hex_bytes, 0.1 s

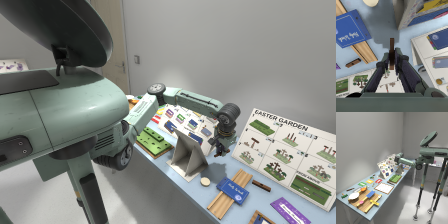R 276 519 596, 15 96 24, -45 -15 88, 13. Base. Camera 1439, 1 46 89, 100 -2 0

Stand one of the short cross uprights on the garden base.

7C58307A280F7A88E5FFF800800800
